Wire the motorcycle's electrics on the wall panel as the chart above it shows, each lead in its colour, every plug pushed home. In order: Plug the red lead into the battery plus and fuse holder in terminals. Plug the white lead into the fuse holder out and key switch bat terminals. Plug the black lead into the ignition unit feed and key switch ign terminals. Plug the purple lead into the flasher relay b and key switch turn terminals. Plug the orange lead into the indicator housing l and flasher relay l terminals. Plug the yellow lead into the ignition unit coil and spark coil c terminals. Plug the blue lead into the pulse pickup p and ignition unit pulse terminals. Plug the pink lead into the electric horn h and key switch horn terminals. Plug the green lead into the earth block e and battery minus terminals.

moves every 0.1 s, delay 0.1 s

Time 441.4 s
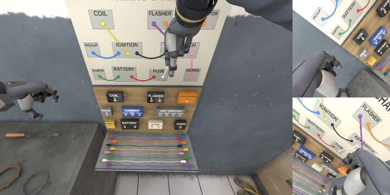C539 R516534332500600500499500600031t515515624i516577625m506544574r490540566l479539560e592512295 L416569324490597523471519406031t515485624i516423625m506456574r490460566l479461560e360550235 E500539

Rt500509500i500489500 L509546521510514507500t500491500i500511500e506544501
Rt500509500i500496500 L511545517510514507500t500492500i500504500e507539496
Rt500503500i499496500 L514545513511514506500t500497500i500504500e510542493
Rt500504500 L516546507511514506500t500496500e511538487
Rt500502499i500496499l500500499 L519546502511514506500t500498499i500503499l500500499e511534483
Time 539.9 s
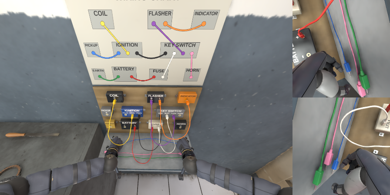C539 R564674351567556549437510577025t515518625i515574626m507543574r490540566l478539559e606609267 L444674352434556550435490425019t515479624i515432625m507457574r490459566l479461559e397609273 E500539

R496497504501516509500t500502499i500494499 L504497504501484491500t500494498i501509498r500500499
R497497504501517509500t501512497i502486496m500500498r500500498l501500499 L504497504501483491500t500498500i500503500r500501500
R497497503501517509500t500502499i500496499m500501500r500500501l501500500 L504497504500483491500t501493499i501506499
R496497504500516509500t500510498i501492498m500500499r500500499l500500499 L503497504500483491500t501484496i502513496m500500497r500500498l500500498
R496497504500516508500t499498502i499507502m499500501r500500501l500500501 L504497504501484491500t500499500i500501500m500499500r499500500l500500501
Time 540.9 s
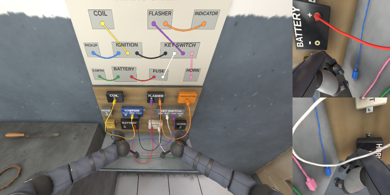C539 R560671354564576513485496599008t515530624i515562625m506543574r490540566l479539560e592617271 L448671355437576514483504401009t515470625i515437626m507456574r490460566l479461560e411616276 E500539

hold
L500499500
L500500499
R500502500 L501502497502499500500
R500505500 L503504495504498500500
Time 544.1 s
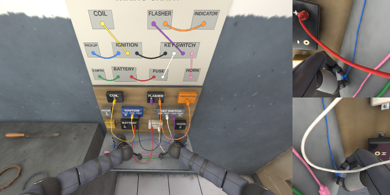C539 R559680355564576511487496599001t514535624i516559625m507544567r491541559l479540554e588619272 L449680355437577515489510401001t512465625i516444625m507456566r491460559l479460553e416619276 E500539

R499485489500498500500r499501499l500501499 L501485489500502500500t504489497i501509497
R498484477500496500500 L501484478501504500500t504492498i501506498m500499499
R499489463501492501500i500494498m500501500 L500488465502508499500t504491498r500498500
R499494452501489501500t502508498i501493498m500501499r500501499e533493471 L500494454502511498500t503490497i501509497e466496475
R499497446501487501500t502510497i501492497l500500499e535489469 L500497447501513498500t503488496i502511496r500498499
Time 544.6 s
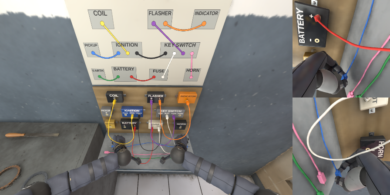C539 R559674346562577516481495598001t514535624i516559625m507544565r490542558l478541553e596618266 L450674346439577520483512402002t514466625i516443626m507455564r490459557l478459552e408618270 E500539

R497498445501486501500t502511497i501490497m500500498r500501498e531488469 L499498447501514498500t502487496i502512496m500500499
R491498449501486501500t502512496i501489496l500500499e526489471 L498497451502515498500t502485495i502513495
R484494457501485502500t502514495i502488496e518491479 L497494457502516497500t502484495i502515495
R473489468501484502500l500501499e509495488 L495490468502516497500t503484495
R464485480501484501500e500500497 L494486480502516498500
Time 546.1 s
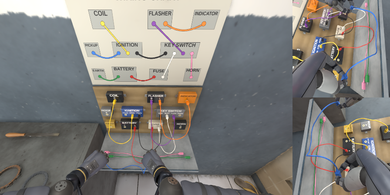C539 R505648318525577558417486555001t515536624i516559626m507544564r490543557l478541552e593619267 L445648319485577562420527447002t513466625i516444626m507455564r490457557l478459552e366581247 E500539

R455475517501485502500t501508498i501493498 L494476516501515497500t502489497i501510497
R456475519501485502500t501509497i501491497m500500499r500500499l500500499 L493475518502515497500t502487496i502511496m500499499r500499499l500500499
R458475520501485502500t501511497i501490497 L494476519502515497500t503486496i502512496
R462477523501486502500t502512496i502489496 L495478523502515498500t503485495i502514495
R471481529501487502500t502514496i502487496r500501499e487478529 L496482529502513498500t503484495
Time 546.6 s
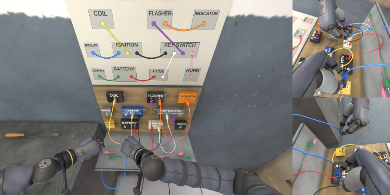C539 R480635327506577564406483530001t514536624i516558625m507544564r490542557l478541552e579615284 L442635328506575566410532472001t513466625i516444626m507455564r490457557l478459551e363570244 E500539

R481486535501489502500i502487495e495474527 L497485535502511498500i503515494
R490490541501490502500l500501500e501473524 L497490541501510498500m500500499r500500499e508517520
R496492544501491501500m500501499 L498492544501510498500t503487496i502512495
R499494544501491501500t503514495i502488496 L498494542501509498500t504487496i501511496
R498494539500492501500 L498493538502507499500
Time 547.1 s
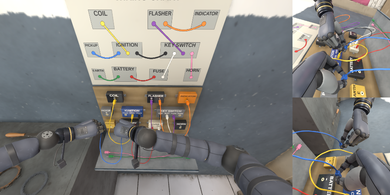C539 R470627346492575565402481510000t514536624i516558625m507545563r490543556l478542551e575602298 L441628347523573565407536492001t512466624i517445625m507455563r490457556l478459551e366576253 E500539

R499495529500494501500 L499495528501505499500t504488497i501510497l500499500
R499496518t503513496i502489496 L499497517501503500500t504492498i501507498
R500498507500499501500t503511496i502490496 L500498507m500500501r500500501l501500501
R500499501t503507498i501494498 L500499501m500501502
Rt502505498i500496498m499499501l501499500 L500500499500500500500
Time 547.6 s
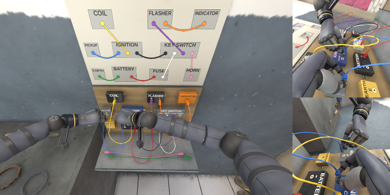C539 R468625359485575564402479502000t514536624i516558625m507545563r490543556l478542551e575593304 L440626360529571564407537501002t513466625i516443626m507455563r490457556l478458551e371580262 E500539

R501500500r500499501l501499501
Rm500499502
Ri501495499r500499501
hold
hold
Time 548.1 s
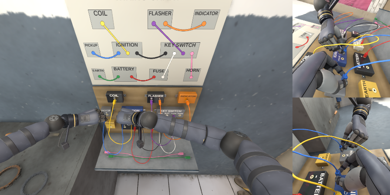C539 R468625360485575564402479502001t514536624i516559625m507544564r490542557l478541552e575593304 L440626360529571564407537501001t514466625i516443626m507456564r490457557l479458552e371581262 E500539

hold
hold
hold
R501501504501494500500 L501499504500503500500
R501501509501490500500 L501498507501506500500t501492498m499500501r500501501l500501501
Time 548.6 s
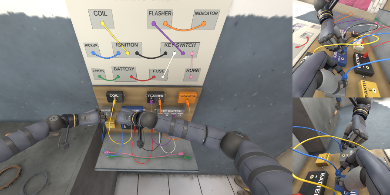C539 R469625360485575564402479502001t515536624i516559625m507544565r490542557l478541552e575593304 L440626360529571564407537501001t514466625i516443626m507456564r490457557l479458552e371581262 E500539

R502500510501491500500t502506499i501494498 L501499507501506500500
R502500506500494500500 L500500505500504500500
R501500504t501506499 L500499504
R500499505500499500500 L500499505
R500500505i500495499 L499500505
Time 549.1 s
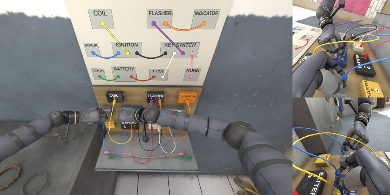C539 R469626363477574563403479489001t515535624i516559625m507544565r490542557l478541552e576584307 L441625363534571562408537508001t513466625i516444626m506456565r490458558l478459553e373582266 E500539

R501500506 L499500506
R501500505i500494498 Lt502491497i501508497
Rt500508497i501492497 L500501504t501489497i501510497m500499499r499499499l500499499
R502501503t500509497i502490497m500501499r499501499 Lt501488496i502511496
Rt500510497i502489497l500501499 Lt501487496i502512495m500499498r500499498
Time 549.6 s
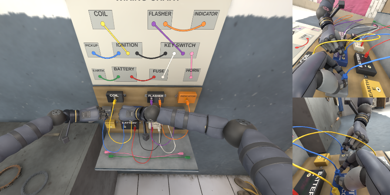C538 R469625365477574563403479489000t516536624i516559625m507544565r490542557l478541552e576582309 L440625365534571562408537508001t514466625i516444626m506456565r490458558l478459553e374583268 E500539

Rt499511496i502488496 L500500503t501486496i502514495
Rt500513495i502487495m500500499 Lt501484495i502515494l500500499
hold
hold
Rt499513496r500500499
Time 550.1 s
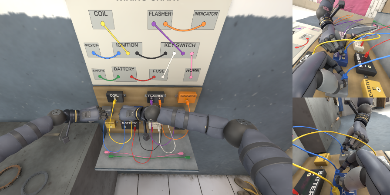C538 R469625365477574563403479489000t516537624i517558625m507545563r490543556l478542551e576582309 L440625365534571562408537508001t514466625i516444625m506455563r490457556l478459551e374583268 E500539

R500501503t500516494i502483493 L500501504t501480493i503518492
R500502507t501526489i504474488r501500500 L499501507t503471487i505527486
R501503511t502528487i505473487 L499502511t503468486i506529485
R502503513t502528487 L499503513t504468486
R502503514i505472486r499500500 L499502514
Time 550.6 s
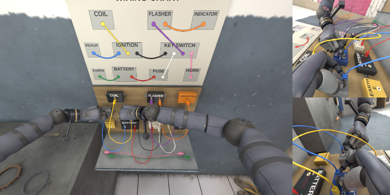C538 R469626367477574563403479489000t516537624i516558625m507545563r490543556l478542551e575582310 L440625366534571562408537508000t514465624i517445625m506455563r490457556l478459551e375583270 E500539

R503503516 L498502516
R504504518 L498504518
R504504518 L498504519t504469486
R504505517 L498504518
hold
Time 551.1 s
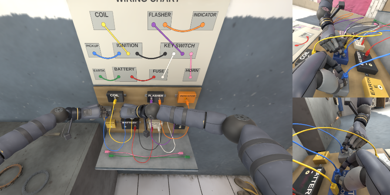C538 R469626370476574563403479488000t517538623i517558625m507545563r490543556l478542551e574579312 L440626370535571561408538509000t516464624i516444626m506455563r490457556l478459551e377584274 E500539

hold
hold
hold
hold
hold
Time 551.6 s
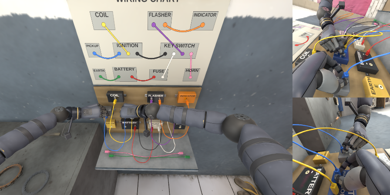C538 R469626370476574563403479488000t518538623i517559625m507545563r490543556l478542551e574578313 L440625370535571561408538509000t518463624i516443626m506455563r490457556l478459551e377584274 E500539

hold
R503504513t500525489i504473487 L498504513t501472487i505529485
R501503506t500513495i502486495 L500503506t500486495i502515494
R499502499t499500500i499500500 L502501499t500501500i499500500
R498501498t500499500i499502500 L502500497t500502500i500499500
R499499497t500498500i499503500 L501499497t500502500i500497500
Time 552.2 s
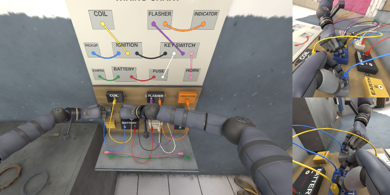C539 R469626367477574563403479489001t518537624i516560625m507545563r490543556l478542551e575580310 L440625367534571562408537508002t517466624i516443626m506455563r490457556l478459551e376583270 E500539

R499495496t500497500i500503500 L501496495t501502500i500496500
R500493492500501500500 L500492492500499500500t500504500i499494500m500501503r500501502l500501502
R500493481500503500500i500501500 L498492483500497500500t499504500r500503504l500501503
R501496470499506499500 L498495472500494500500t497503500m500501507r500502506l501503504
R502501458499509499500t500498500m500498503r500499502l501498502 L499501458499491499500t498500500m500500505r500501504l501501505
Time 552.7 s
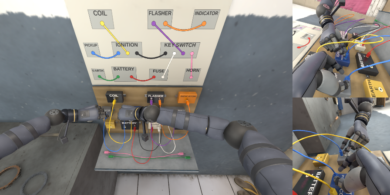C539 R469623361479575563402479492006t518533624i516563625m507545563r490543556l478542551e576583307 L440623362532571563407537505010t517471625i515436626m506456566r490459559l478460553e373581266 E500539

R503504449499512499500t498497500m500497505r500498506l500499503 L500504449498489499500m500499504
R503506444499514499500i499501500m499499507r500499505l501498505 L501506445498487500500m500500502r500500502l501500503
R503506446499514498500t498498501l500499504e492534478 L501507446498487500500m500500502l500500502
R505507458499512498500m500500504r500500502e492525483 L501508458498489500500m500500502r500500502l500500502
R507507470499510499500m500500502r500500502l500500502e495519486 L501508471498491500500m500500502r500500502
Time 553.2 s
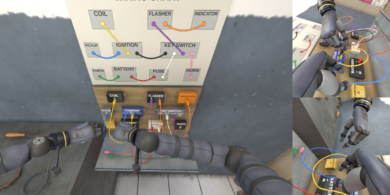C539 R471626336495576564403482514009t516530624i515564625m506543570r490541562l478540556e577603297 L439626336518573566409538484010t515471625i515435626m506456572r490460563l479461558e363571245 E500539

R508508477499509499500m500500502 L501508478498492500500r500500502
R514511480499511498500m500500502r500500502l501500502 L501511481498490500500m500500501
R525517483499515498500m500500502r500500502 L501517484499486501500m500501501
R535522487498517498500m500501502 L502521488498483501500
R541524491498518498500r500499501l500500501 L502523492498481502500m500500501
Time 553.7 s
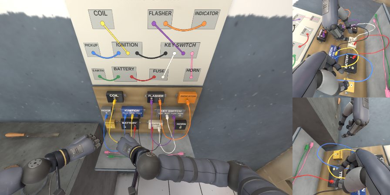C539 R481632324511578562408484536009t515530625i515564625m506542573r490541565l479540559e576613288 L439632325504575566414536464010t515471625i515435626m506456574r490460565l478461559e362570237 E500539

R543524495498519497500 L502524495498481502500
R543524496498519497500r500499501e516508478 L502525495498482502500
R542524495498519498500e516506480 L501524495497482502500
R541524494499519498500e515506479 L501524494497481502500
R541524496499519497500e512506480 L502523496497481503500
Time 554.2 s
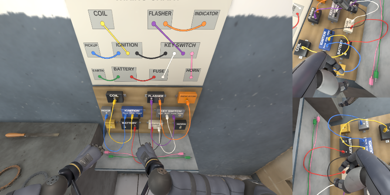C539 R504645321533579552425489565009t515530625i515564625m506543574r490540566l478539559e586618275 L439645322480578560431532435010t515471625i515435626m506456574r490460565l478461559e367586236 E500539

R541523499498519497500e511504482 L502523499497482503500
R540522502498519498500e510503485 L502522502496482504500
R539521503498519498500e508502487 L502521504495482505500
R538520504498519498500e507501489 L502520505494482505500
R538519505498518498500e506500491 L501519506494482505500
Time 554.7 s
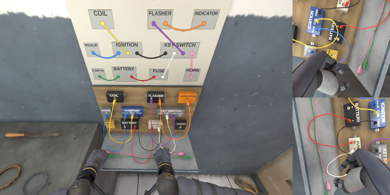C539 R526657320551579534452494587009t515530625i515564625m506543574r490540566l478539559e592620266 L439657321457579543454522414010t515471625i515435626m506456574r490460565l478461559e379606237 E500539

R538520505498518498500e505501492 L502519506494482505500
R538520506498518497500e504501493 L502520506494483504500
R535518511498518497500e501500497 L501518512494484504500
R529516519499516498500 L501516520494485504500
R520513529499514499500 L501512530495486504500
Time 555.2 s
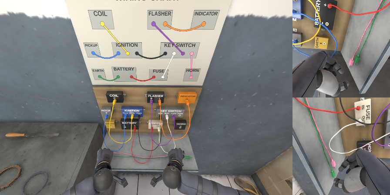C539 R546667324562577512483498598009t515530625i515564625m506543574r490540566l478539559e595621262 L439667325441579518483509402010t515471625i515435626m506456574r490460565l478461559e396621243 E500539

R513509539499511499500 L501509539495488503500
R507506538499509499500 L501506538495492502500
R504503528500506499500 L501504529496495501500
R502501515500503500500 L500502516498497500500
R501500505 L500500506
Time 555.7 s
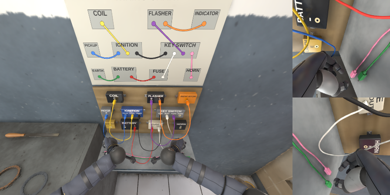C539 R552671340565576500500500600009t515530625i515564625m506543574r490540566l478539559e587621269 L439671341436577500499500400010t515471625i515435626m506456574r490460565l478461559e413626257 E500539

R500499501
hold
hold
hold
R499505499500499500500 L500505499
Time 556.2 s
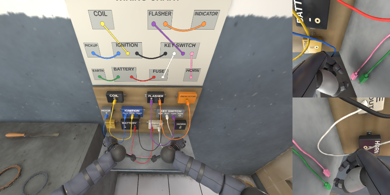C539 R552671341564577500500500600009t515530625i515564625m506543574r490540566l478539559e586621270 L439671342436577500499500400010t515471625i515435626m506456574r490460565l478461559e414626259 E500539

R497510498500497500500 L500510499
R497516498 L500515499
R499518499e497502500 L500518500
R499517499500499500500 L500517500500501501500
R500512500 L501512500
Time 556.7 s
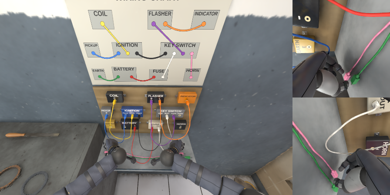C539 R551678341564576502497500600009t515530625i515564625m506543574r490540566l478539559e585622269 L439678342436577500499500400010t515471625i515435626m506456574r490460565l478461559e415627259 E500539

R500506500 L501505500
L500502500
Li500501499
Rt501499500
Rt501505500i500496500 Lt501496500i501506500
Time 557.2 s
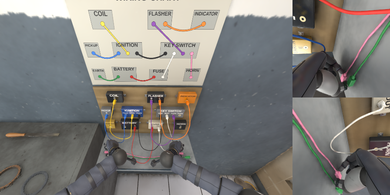C539 R551680341564576502496500600009t514530625i515564625m506543574r490540566l478539559e584622270 L439680342436576501499500400010t514471624i515436625m506456574r490460565l478461559e416627259 E500539

Rt501506500i501495500 Lt501495500i501504500
Ri501495500 Lt501494500i501505500
Rt501506500i501494500 Lt500495500i501507500
Rt500505500i500494500 Lt500495500
Rt500502499i500496499 Lt500495500i501509499
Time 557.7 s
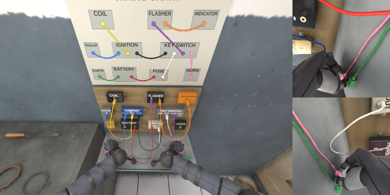C539 R551680341564576502496500600001t515536625i516560626m506543574r490540566l478539559e584622269 L439680343436577501498501400002t515465625i515439627m506456575r490460565l478461559e416627259 E500539

Rt501509497i502489497m500500499r500500499l501500499 Lt500497499
Rt502515495i503484495m500500497r500500497l501500497 Lt501491497i502514496m500500498r500500499l501500499
Rt501518494i503481493 Lt502485495i504520494m500500497r500500497l501500497
Rt502517494m500500497r500500497 Lt502484494i504521492m500500497
Rm500500497r500500497l501500498 Lm500500497r500500497
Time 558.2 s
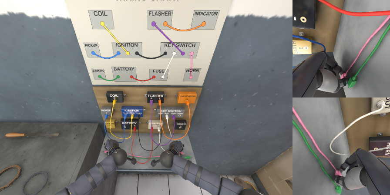C539 R551680341564576502496500600000t515537625i516559626m506544571r490540563l479540557e585622269 L439679343436576502499501400000t515463625i516441627m506456572r490460564l479461558e416627259 E500539

Rm500500497l501500498 Lm500500497r500500497l500500498
Rm500500497r500500497l500500498 Lm500500497l500500498
Rm500500497r500501497l500500498 Lm500500497r500500497l501499498
Lm500500497r500500497l501499498
Rm500500497r500501497l500501498 L500503498
R500497499 L500499497m500500497r499499498l500500498
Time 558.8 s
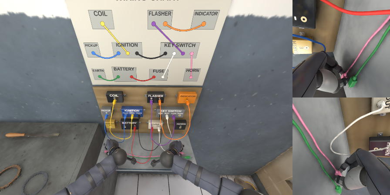C539 R551680341564576502496500600000t515537625i516559626m507544566r490541559l479540553e585622269 L439679343435576502499501400000t515462624i517441627m506456567r491460559l479460554e416627259 E500539

R499493497 L501495495499500499500
R499487491501498500500t502515495i503485494m500501498r500501499l500501499 L501488490500502499500
R498484482501496501500t501510497i502489497l500501499 L501484482501504499500t502488497i501515495m500499498r500499499l500499499e482496488
R498486468502492502500t501509497i502490497r500502500 L501487467501508499500t501492498i500511497
R498491458502488502500t501510497m500500501 L503491457502513498500t501491498i500512497m500499500r500498499
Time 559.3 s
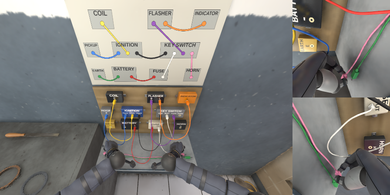C539 R550674335563577506492499600000t515537625i516559626m507545563r490542557l478541551e588622267 L440675337437577505494501400000t514464625i517442627m506455563r490459557l479459552e412627255 E500539

R499494455503485503500t501511497i502487496m500500501e534491474 L510493454503516497500t502489497i501514496
R500493459503484503500t501513496i502486495m499500500r500500499e535486477 L518492458503517497500t502487496i502515495
R501492470503484503500t501514496i502485495m500500499 L529490469502517497500t502485495i503517494m500500499
R502491481503485503500t502516495i502484494 L538487480502517497500t502483494i503518493
R502491490502486503500t502518494i502482494 L544483489503516497500t502485495i502516494l500499499
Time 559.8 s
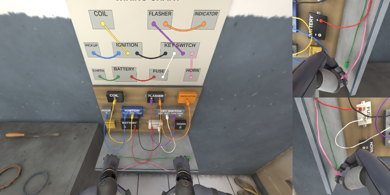C538 R550670317555579527465492593000t515537625i516559626m506545563r490543556l478542551e605616255 L450670318446580526465507406001t514464625i517443627m506455563r490457556l478459551e399623241 E500539

R502492496502487503500t502513496i502487496 L547480495503515497500t502486496i502514495e511505509
R502492500502488502500t501509497i502490497 L549478500502515497500t502490497i502511496e515506515
R502492501502489502500m500500501r499500501 L549479501502515497500m500501501r500500501l500501501e517507516
R502492502502489503500l501500501 L549479501503515497500m500501502e519507516
R503492502502488503500m500500502r500500501 L549478501503515497500i501511497
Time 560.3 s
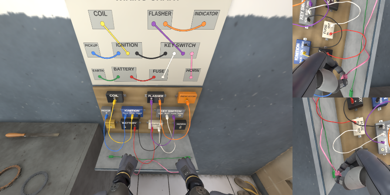C539 R550666315543580541446487583000t515537625i516559626m507545564r490542557l478542551e616607251 L476659316460580544441514420001t514465625i516443626m506455563r490457557l478458551e405626245 E500539

R503492502503488502500 L550478501502516497500
R502493502503489502500 L549478501502516497500
R502493504502488503500 L548476502503515497500i502512496r500501501l501500501
R502492507502487503500 L547475502503515497500t501490497i502511496e522500525
R503492510503486503500t501511497 L545473503502516497500
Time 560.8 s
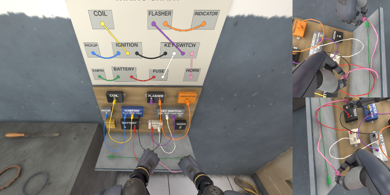C539 R551662317529580553429481568000t515537625i516559626m507545565r490543557l479542552e624597250 L503647317478579557422521441001t514465625i516443627m506456565r490458558l478459552e417629255 E500539

R503493513503485503500t501510497 L543470505502517497500t501488497
R504493516503485503500 L543469506503517497500
R503492517503485504500t501511497 L542469507503516496500t502487496i502513496r500499499l500500499
R503493516503484504500t501510497 L541469508503516496500t502486496i502515495m500500499r500499498
R503493517503485503500 L538471511503516497500t502485495i502516494l500499499e516482535
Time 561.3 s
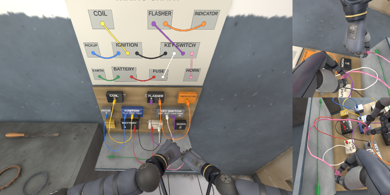C539 R552657325509578563415473546000t515537625i516559626m507545565r490543557l479542552e629588249 L527631321500577564410527467000t514464625i516443627m506456565r490458558l478459552e428626270 E500539

R503494519503487503500 L531477518502516497500t503484495i503518494m500499498
R502496521502488503500 L522484527502516497500t503482494i504519493
R502498523501490502500t501511496i501489496m500500499 L513492536502515497500i503519493
R502498527502491502500t502513496i502487496r500500499 L507498542502512497500
R502499532502490502500t502511497i502489497m500500498l500500499 L506503545501508497500
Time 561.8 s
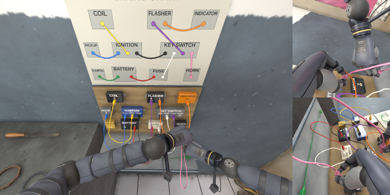C539 R552655337491575566409467524000t514537625i516559626m507545565r490543557l479542552e628589248 L541621334521573565405532495000t513464625i517443627m506455563r490457556l478458551e432614287 E500539

R504500535502489502500i502490497m500500499e478533507 L509506544500505498500
R504498539502489502500t501512497i501488496e476529516 L511508542
R504499536502489502500t501513496i501486495e477522523 L510509538
R502498528502491502500t501512496i501488496m500500499 L507507529
R501498518502494502500t502511497i502490497 L504505519
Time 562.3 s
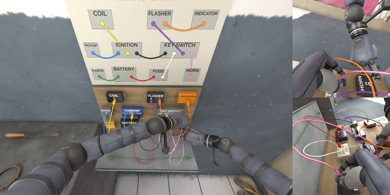C539 R554655355475572565407463505000t514537625i516558626m507545564r490542557l478541551e617604254 L546625355527573563406534501000t513464625i516443627m506455563r490457556l478458551e435603298 E500539

R500499508t502510497m500500501l500500501 L502502508501500500500t504484495i503516494l500500499
R499499502r500500501 Lt504488497i502512496
Ri501491497 Lt504490497i502510497m500500501l501500500
Lt503490497m500501501r499500501l501501501
Lt502489497m500501502
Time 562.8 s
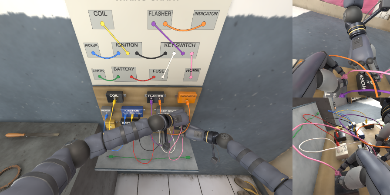C539 R554654359472570565408462501000t515537625i516559626m507545564r490542557l478541552e614606258 L547626359527572564406534501001t515465625i516443627m506455563r490457556l478458551e437601300 E500539

Ll500501501
L500500500
hold
hold
hold
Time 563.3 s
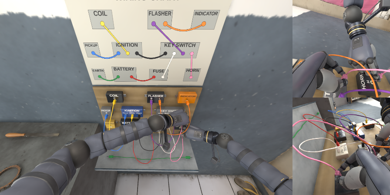C539 R554654359472570565407462501000t515537625i516559626m507545564r490542558l478541552e614606258 L547626359527572564406534501001t515465625i516443627m506456565r489457557l478459552e437601300 E500539

hold
hold
hold
hold
hold
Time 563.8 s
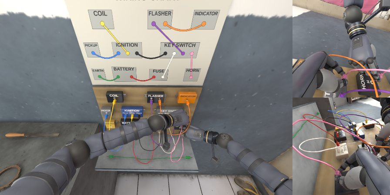C539 R554654359472571565407462501000t515537625i516559626m507545564r490542558l478541552e614606258 L547626359527572564406534501001t515465625i516443627m506456565r489457557l478459552e437601300 E500539

hold
R501500505498500500500 L501499505499498500500
R501499510497500500500 L503499509499496500500
R500499511497500500500 L502499510499496500500
R500500508 L501500508499497500500
